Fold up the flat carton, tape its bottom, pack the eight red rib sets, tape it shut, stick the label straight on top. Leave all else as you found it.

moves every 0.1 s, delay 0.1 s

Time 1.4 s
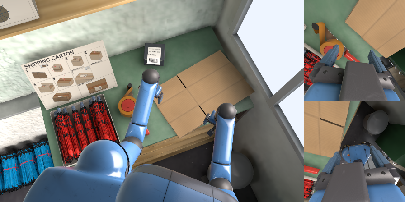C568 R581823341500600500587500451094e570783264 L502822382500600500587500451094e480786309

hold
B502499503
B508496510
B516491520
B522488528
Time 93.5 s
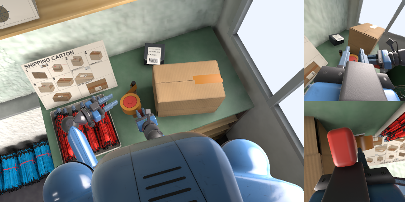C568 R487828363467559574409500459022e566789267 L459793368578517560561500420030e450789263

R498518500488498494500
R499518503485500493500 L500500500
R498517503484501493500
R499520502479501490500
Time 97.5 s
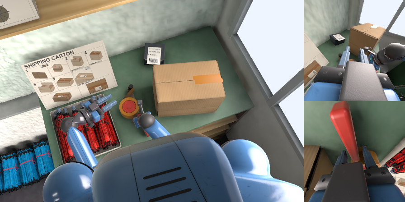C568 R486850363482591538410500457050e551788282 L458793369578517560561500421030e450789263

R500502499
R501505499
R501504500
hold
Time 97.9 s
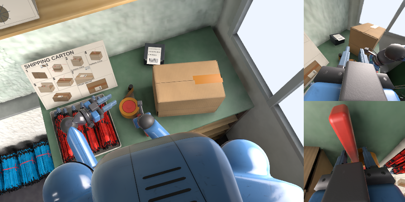C568 R486851362482591538410500457050e551788282 L458793369578517560561500421030e450789263

hold
hold
R500500500501500500460
R500500500501500500460
R500500499500500500460
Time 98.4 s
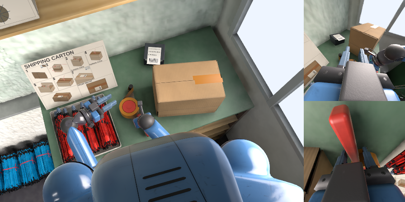C568 R487851362482591538410500457050e551788282 L458793369578517560561500421030e450789263

hold
R500500500500500500461
hold
hold
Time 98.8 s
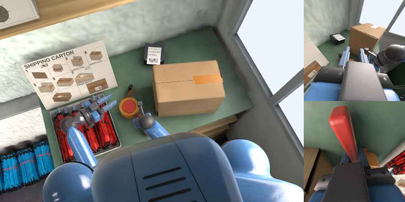C568 R486851362482591538410500457026e551788282 L458793368578517560561500421030e450789263

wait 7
R500500501
hold
hold
hold
R499494502506500503500
R499489503512500506500
R498484503515500508500
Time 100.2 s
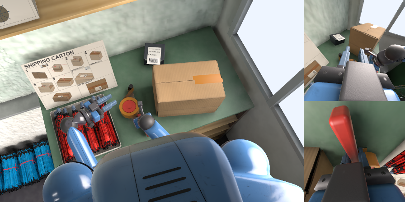C568 R487851363481589541410500457026e552788281 L458793369578517560561500421030e450789263

R499483502516500509500
R500478500521500511500
R501472498526500513500
R501473496523499512500
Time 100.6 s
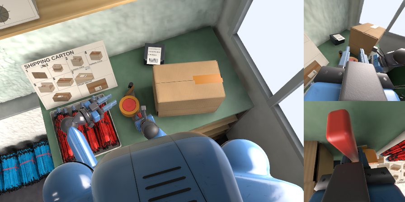C568 R486845364472577558410500457026e560789272 L458793369578517560561500421030e450789263

R501479495518499509500
R502482495516500508500
R501478496513500509500
R500464501506505515500
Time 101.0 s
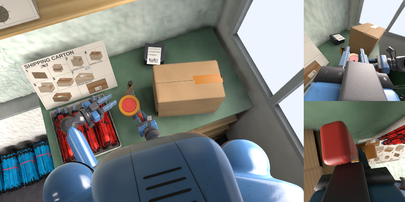C568 R487834362462547580410500457026e569788265 L458793369578517560561500421030e450789263

R500448508500510522500
R503445512496512524500
R507448514494513524500
R510452515494513524500
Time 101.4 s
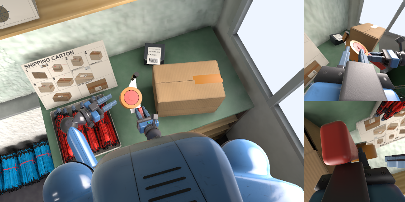C568 R488814365462535586408475469026e571788263 L458793369578517560561500421030e450789263

R513455516495513524500
R516459517494513524500
R519462517494513524500
R521465517494513524500
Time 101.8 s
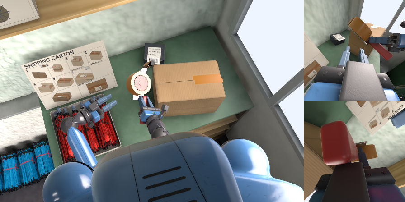C568 R493795372468531589420440492026e569788264 L458793369578517560561500421030e450789263

R523466518494513524500
R524468518494513523500
R525470517494512523500
R527471517495512524500
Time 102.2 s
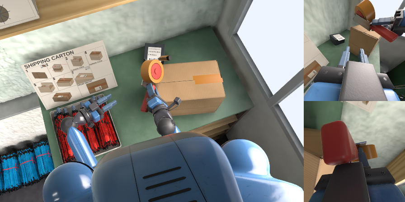C568 R504780379475531592448416515026e565789266 L458793369578517560561500421030e450789263

R528471516495513524500
R529472515495513523500
R530473515495512523500
R531474514495512524500
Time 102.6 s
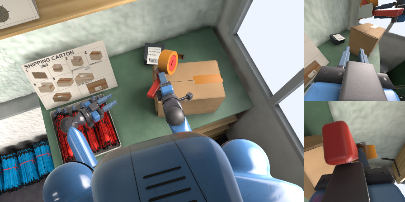C568 R516768387481532593487406530026e560789272 L458793369578517560561500421030e450789263

R532474512496512525500
R533474511496512525500
R534474509496512524500
R533475508497511524500
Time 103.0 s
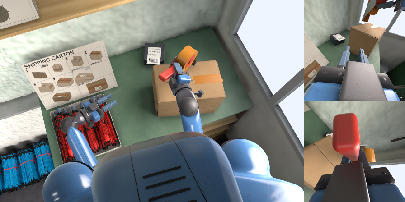C568 R530757392485534593530412537026e557789280 L458793369578517560561500421030e450789263

R533476507497511524500
R534477506496511524500
R535479504496510524500
R535482502496510525500
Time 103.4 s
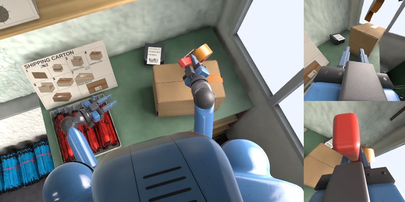C568 R545747396487536593567434535026e558787290 L458793369578517560561500421030e450789263

R535484500495510525500
R535487499494510524500
R535490498494510523500
R534494497493510523500
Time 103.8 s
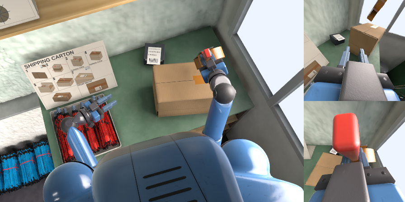C568 R561741396486539591591470527026e563785300 L458793369578517560561500421030e450789263

R534498496492510524500
R534501496491511523500
R532502495491510521500
R519501496495506513500
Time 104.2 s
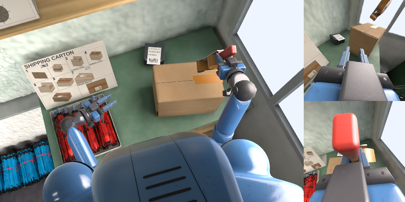C568 R577740394484545588599509513026e572782305 L458793369578517560561500421030e450789263

hold
hold
hold
hold
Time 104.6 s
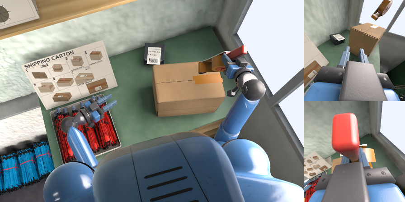C568 R582741393483548586598521507026e574782306 L458793369578517560561500421030e450789263

hold
R500498499
hold
hold
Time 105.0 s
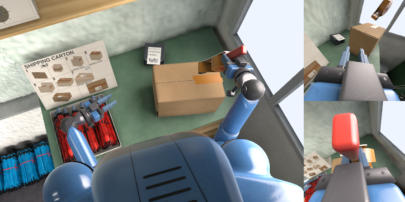C568 R581741393483548586598521507026e574782306 L458793369578517560561500421030e450789263

hold
B497498500
B486494500
B473488500
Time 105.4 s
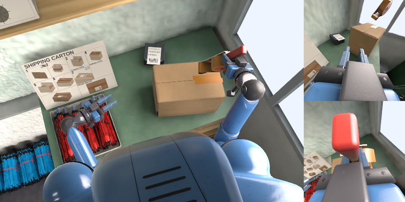C568 R581741393483548586598520507026e575782306 L458793368578517560561499421030e451789263

B464483500
L504495493501500501500 B460482500
B463484500
B473488500
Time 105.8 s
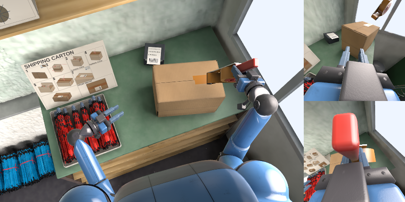C568 R592740377483547586598521507026e583782292 L468793352578517560561500421030e459789249

B487494500
hold
hold
hold
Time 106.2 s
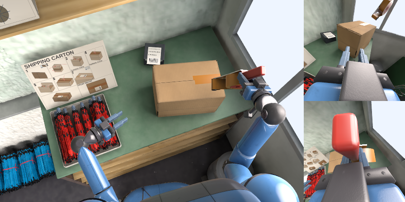C568 R594741372483548586598521507026e587782285 L471793348578518560561500421030e463789242

hold
hold
hold
hold
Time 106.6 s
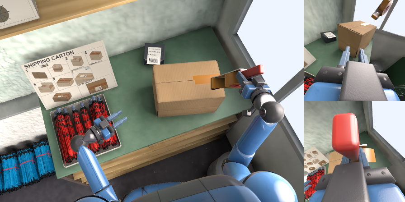C568 R594740372483547586598521507026e587782285 L471793348578517560561500421030e463789243

hold
hold
R513502511499500499500 L521496510
R528505521497500498500 L543491518
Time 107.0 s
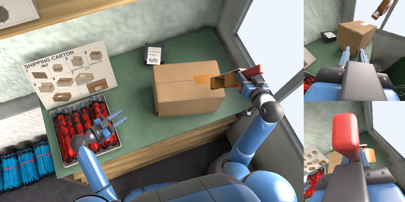C568 R594741374483548586598520507026e587782285 L471793349578518560561500421030e463789243

R533506525497499498500 L551489521
R532506526498499498500 L551490522
R528508526497499497500 L550491522
R524511525496499497500 L548492521
